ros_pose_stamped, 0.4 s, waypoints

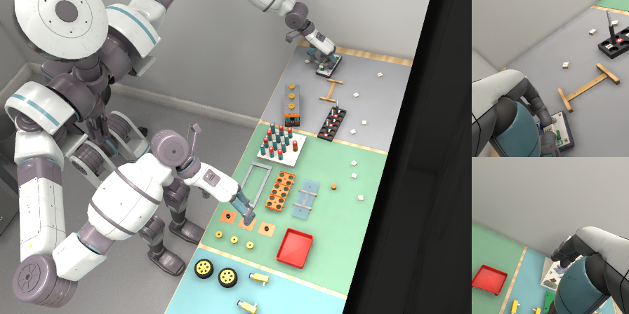R 628 -121 409, 0 0 -100, 100 0 0, 119, tips 21 -14 152, 30 130 154, 6 130 155. L 458 782 43, 0 -1 -100, -99 -15 0, 3, tips 24 -42 134, 27 -73 136, 9 -56 78. Base. Camera 1128 -562 1558, -40 42 -82, 83 54 -14
right_pose: {position: {x: 0.6281, y: -0.1208, z: 0.4086}, orientation: {x: 0.707, y: 0.707, z: 0.001, w: 0.002}}
right_gripper: {position: 0.1190}
right_thumb: {thumb_x: 0.0213, thumb_y: -0.0136, thumb_z: 0.1519}
right_index: {index_x: 0.0300, index_y: 0.1296, index_z: 0.1536}
right_middle: {middle_x: 0.0057, middle_y: 0.1303, middle_z: 0.1545}
left_pose: {position: {x: 0.4578, y: 0.7824, z: 0.0432}, orientation: {x: 0.760, y: -0.650, z: 0.003, w: 0.003}}
left_gripper: {position: 0.0028}
left_thumb: {thumb_x: 0.0242, thumb_y: -0.0415, thumb_z: 0.1336}
left_index: {index_x: 0.0267, index_y: -0.0732, index_z: 0.1360}
left_middle: {middle_x: 0.0090, middle_y: -0.0562, middle_z: 0.0783}
base: {forward: 0.0000, left: 0.0000, turn_left: 0.000}

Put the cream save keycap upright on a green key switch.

right_pose: {position: {x: 0.6284, y: -0.1208, z: 0.4083}, orientation: {x: 0.707, y: 0.707, z: 0.001, w: 0.002}}
right_index: {index_x: 0.0300, index_y: 0.1295, index_z: 0.1536}
right_middle: {middle_x: 0.0057, middle_y: 0.1302, middle_z: 0.1545}
left_pose: {position: {x: 0.4588, y: 0.7841, z: 0.0331}, orientation: {x: 0.757, y: -0.653, z: -0.001, w: 0.001}}
left_gripper: {position: 0.0000}
left_thumb: {thumb_x: 0.0252, thumb_y: -0.0492, thumb_z: 0.1304}
left_index: {index_x: 0.0278, index_y: -0.0665, index_z: 0.1319}
left_middle: {middle_x: 0.0090, middle_y: -0.0562, middle_z: 0.0782}
base: {forward: 0.0001, left: 0.0001, turn_left: 0.000}
